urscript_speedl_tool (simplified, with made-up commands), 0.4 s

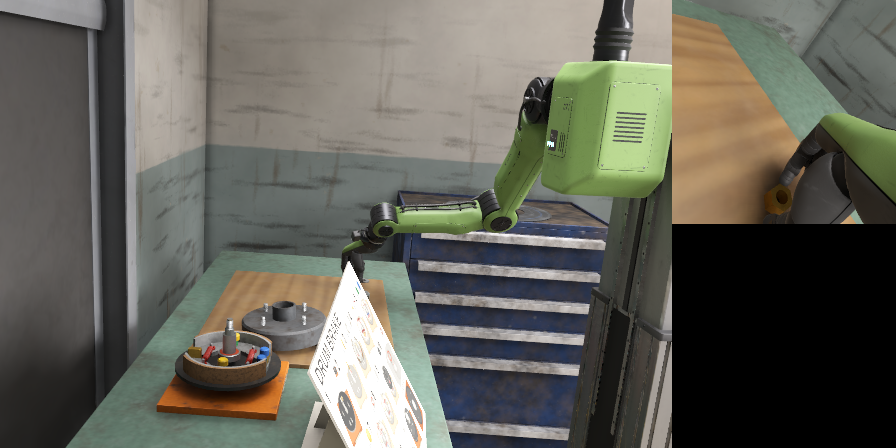R 77 534 1645, 0 100 0, -51 0 86, 18, tips 15 24 124, 15 70 125, 6 43 75, -10 40 66. Base. Camera 1380, 1 22 97, 100 -6 0

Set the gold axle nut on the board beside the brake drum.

speedl(in_tool([0.001, 0.001, 0.001, 0.00, 0.00, 0.00]), a=5)
rq_move(237)
set_thumb([0.000, 0.015, 0.000])
set_index([0.001, -0.013, 0.000])
set_middle([0.000, 0.000, 0.000])
set_ring([0.000, 0.000, 0.000])
set_base([0.000, 0.000, 0.000])
